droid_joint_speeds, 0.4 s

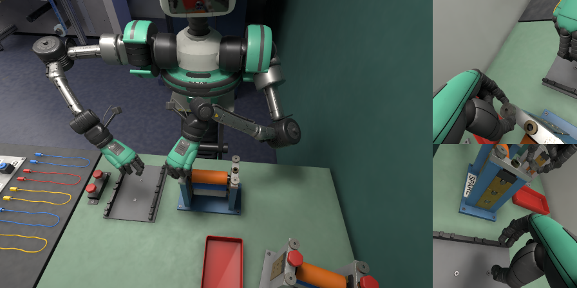R joints 103 85 -113 127 102 -47 -31, 360 -216 170, 0 -1 -100, 43 90 -1, 38, tips 15 20 124, 24 73 126, 6 74 125, -10 40 66, -21 38 59. L joints 54 22 -52 120 39 -96 37, 413 -27 247, 2 2 -100, -85 52 0, 11, tips 14 -29 124, 15 -65 125, 6 -45 62, -10 -43 55, -22 -42 51. Torso joints 363. Base. Camera 775 98 849, -62 -3 -78, -6 100 1

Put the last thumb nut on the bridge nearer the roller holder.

[0.00, 0.00, 0.00, 0.00, 0.00, 0.00, 0.00, 0.60, 0.000, 0.000, 0.000, 0.000, 0.000, 0.000, 0.000, 0.000, 0.000, 0.000, 0.000, 0.000, 0.000, 0.000, 0.000, -0.02, 0.02, 0.04, -0.03, 0.05, 0.03, -0.02, 1.00, 0.000, 0.000, 0.000, 0.000, 0.000, 0.000, 0.000, 0.000, 0.000, 0.000, 0.000, 0.000, 0.000, 0.000, 0.000, 0.000, 0.000, 0.000, 0.000]
